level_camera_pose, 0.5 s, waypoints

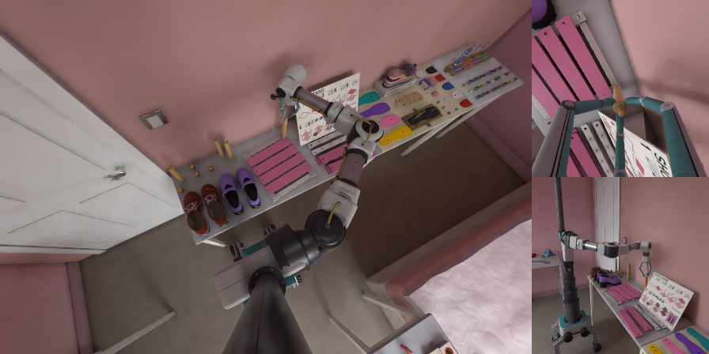R 104 942 711, -4 100 7, 41 -5 91, 22, tips 0 -17 198, 14 9 199, -15 8 199. Base. Camera 1146, 0 93 36, 100 0 0
R526735428496600507541495591022t500500500i500500500m500500500 B500500500

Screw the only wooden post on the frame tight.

R526735428496600508564497576016t500523491i469482485m531481485 B500501500
